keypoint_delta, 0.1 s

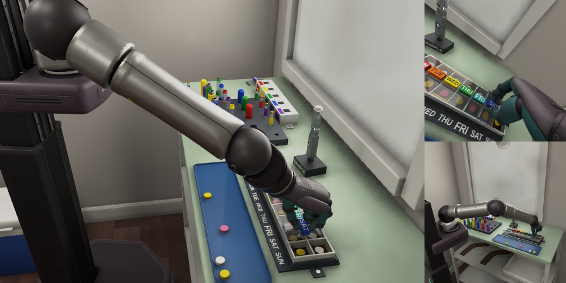R 179 518 550, 7 100 6, 99 -8 14, 13, tips 14 33 124, 24 61 126, 7 61 126, -10 42 59, -21 40 53. Base. Camera 571, 0 51 86, 100 1 0

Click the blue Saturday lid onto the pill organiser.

R509502500499499495474504491t500504499i500498499m500495498r500500500l500500500 B500500500
